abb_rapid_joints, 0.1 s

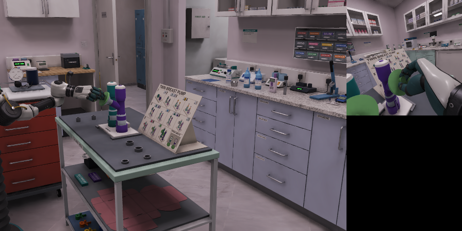R joints -1 33 99 -43 -69 128, 462 -542 233, 73 -42 -54, -22 -89 40, 12, tips 17 34 124, 24 61 126, 5 60 125, -10 43 56, -22 42 51. Torso joints 428. Base. Camera -918 -1761 613, 84 47 -26, 49 -87 0
MoveAbsJ [-1.1,32.7,98.7,-43.0,-69.1,128.2], vmax, fine, tool0;
g_MoveTo 11.9;
Set_thumb [16.6,33.7,123.9];
Set_index [24.3,60.9,125.7];
Set_middle [5.2,60.3,125.4];
Set_ring [-9.7,42.9,55.8];
Set_little [-21.9,41.8,50.7];
Set_torso [427.5];
Set_base [0.0,0.0,0.0];

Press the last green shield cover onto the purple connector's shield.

MoveAbsJ [-1.1,32.7,98.3,-43.0,-68.9,128.4], vmax, fine, tool0;
g_MoveTo 0.0;
Set_thumb [16.6,35.7,123.9];
Set_index [24.3,59.9,125.8];
Set_middle [6.2,59.3,125.4];
Set_ring [-9.8,43.2,55.7];
Set_little [-21.2,41.0,51.3];
Set_base [0.1,0.0,0.0];
